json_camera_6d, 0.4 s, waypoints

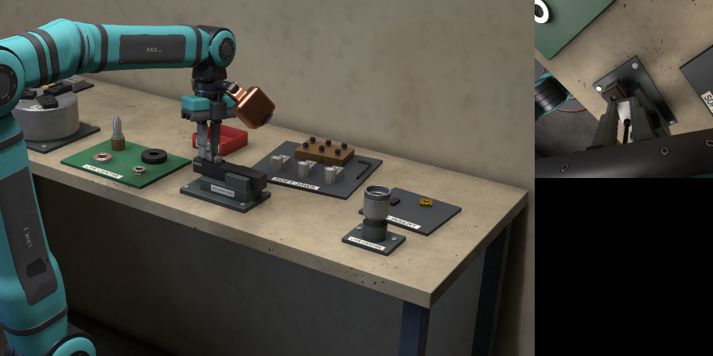R -126 -57 1901, -4 96 27, 81 -12 57, 17. Base. Camera 1679, 2 -91 -41
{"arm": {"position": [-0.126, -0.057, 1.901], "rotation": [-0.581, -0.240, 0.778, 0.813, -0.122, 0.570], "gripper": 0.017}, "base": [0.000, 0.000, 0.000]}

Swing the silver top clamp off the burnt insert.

{"arm": {"position": [-0.114, -0.058, 1.905], "rotation": [-0.082, -0.267, 0.960, 0.991, 0.076, 0.106], "gripper": 0.000}, "base": [0.000, 0.000, 0.000]}
